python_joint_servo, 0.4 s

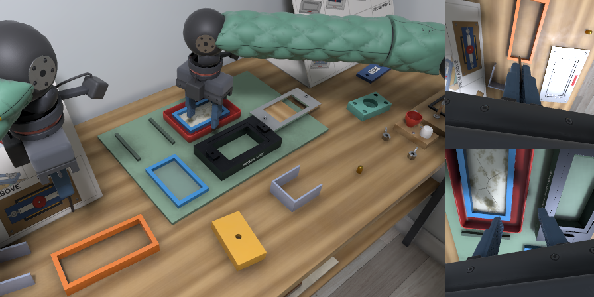R joints 100 39 -97 91 98 -89 -59, 859 -191 64, 0 0 -100, -94 -35 0, 53. L joints 104 44 -85 106 -74 99 147, 727 162 199, -1 -5 -100, -99 12 1, 4. Torso joints 451. Base. Camera 302 246 667, 53 -48 -70, -63 -78 6
right.servo_j([1.752, 0.687, -1.686, 1.587, 1.703, -1.557, -1.035])
right.gripper.move(0.053)
left.servo_j([1.823, 0.772, -1.485, 1.853, -1.297, 1.728, 2.565])
left.gripper.move(0.004)
torso.move(0.451)
base.move(0.000, 0.000, 0.000)

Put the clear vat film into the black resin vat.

right.servo_j([1.737, 0.638, -1.659, 1.664, 1.698, -1.560, -1.503])
right.gripper.move(0.081)
left.servo_j([1.822, 0.773, -1.486, 1.854, -1.298, 1.727, 2.565])
left.gripper.move(0.000)
